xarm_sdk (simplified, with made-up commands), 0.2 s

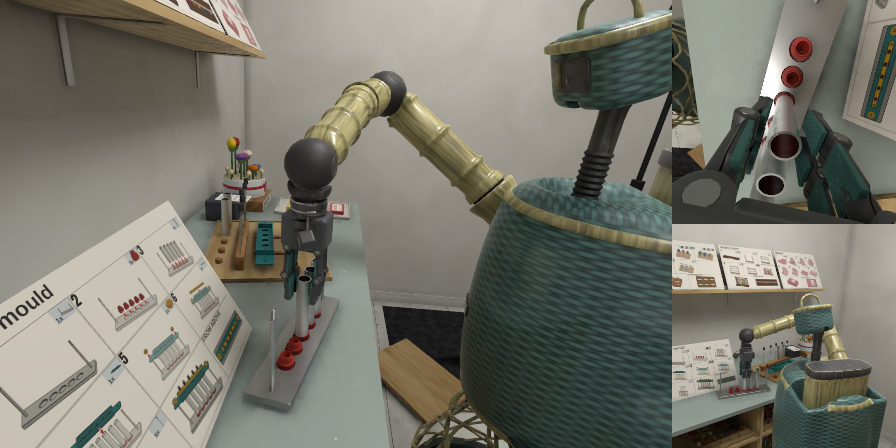R 504 198 126, 0 1 -100, 100 8 0, 35. Base. Camera 282 745 474, 28 -89 -35, -94 -33 8
arm.set_servo_cartesian([504.0, 198.4, 125.8, -179.8, -0.5, 94.8])
arm.set_gripper_position(262)
base.move(0.0, 0.0, 0.0)

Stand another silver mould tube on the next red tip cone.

arm.set_servo_cartesian([504.6, 198.1, 149.6, -179.8, -0.4, 94.8])
